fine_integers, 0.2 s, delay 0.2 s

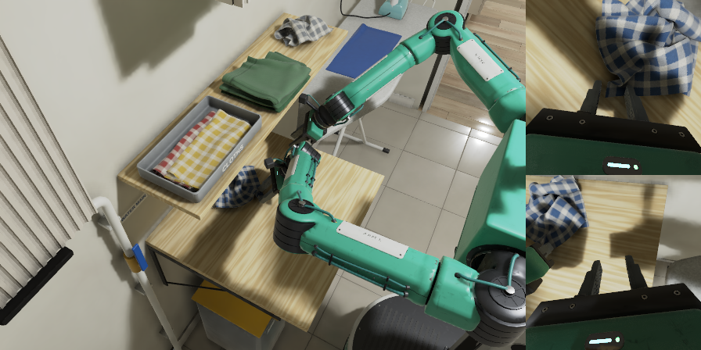R 695 -199 93, 58 22 -79, 34 -94 -1, 38. L 703 1 17, 50 36 -79, 58 -82 0, 38. Base. Camera 285 716 1110, 32 -55 -77, -87 -50 -1
69502,-19903,9287,-28170,-4901,-9675,3793,70312,104,1745,-26623,-8452,-9178,3759,0,0,0

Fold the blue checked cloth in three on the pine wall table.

69502,-19913,9282,-28170,-4900,-9675,3793,70456,257,1400,-26632,-8440,-9175,3760,-1,-5,-2
